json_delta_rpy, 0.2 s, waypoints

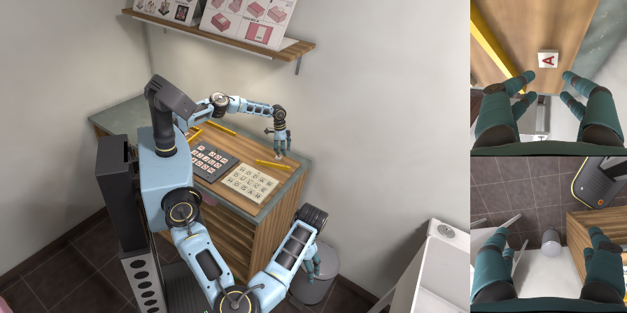R 392 -343 163, 0 0 -100, -50 86 0, 112, tips 19 -66 131, 19 66 131, -19 66 131, -19 -66 131. L 657 292 74, 20 -21 -96, 72 70 0, 39, tips 18 28 131, 19 -27 131, -19 -27 131, -19 27 131. Base. Camera 35 -714 967, 26 73 -64, 95 -29 5

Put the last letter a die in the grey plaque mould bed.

{"right": {"position": {"x": 0.2, "y": 0.3, "z": 0.0}, "thumb": {"thumb_x": 0.0, "thumb_y": 0.2, "thumb_z": 0.1}, "index": {"index_x": 0.0, "index_y": -0.3, "index_z": 0.1}, "middle": {"middle_x": 0.0, "middle_y": -0.3, "middle_z": 0.1}, "ring": {"ring_x": 0.0, "ring_y": 0.2, "ring_z": 0.1}}, "left": {"position": {"x": -2.7, "y": 1.6, "z": -31.5}, "rotation": {"roll": 0.0, "pitch": 0.1, "yaw": -0.1}, "grip": 0.34, "thumb": {"thumb_x": 0.1, "thumb_y": -0.5, "thumb_z": 0.1}, "index": {"index_x": 0.0, "index_y": -0.1, "index_z": 0.4}, "middle": {"middle_x": 0.0, "middle_y": -1.0, "middle_z": 0.0}, "ring": {"ring_x": 0.0, "ring_y": 1.0, "ring_z": 0.0}}, "base": {"forward": -0.3, "left": 0.4, "turn_left": 0.0}}
